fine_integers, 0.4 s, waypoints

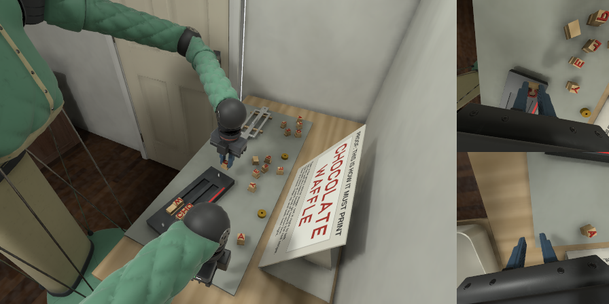R 647 -288 83, 0 1 -100, 29 96 0, 28. L 666 81 92, -7 6 -100, 87 -48 -9, 19. Base. Camera 697 -542 709, -3 74 -67, 100 5 1
64657,-28814,8252,-4585,-31027,-73,2794,66562,8128,9163,-26320,-15536,463,1893,0,0,0

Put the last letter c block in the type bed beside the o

65348,-29966,8268,-3020,-31210,-48,2794,58861,-3697,9041,-26774,-13894,931,1294,-3,-8,-4
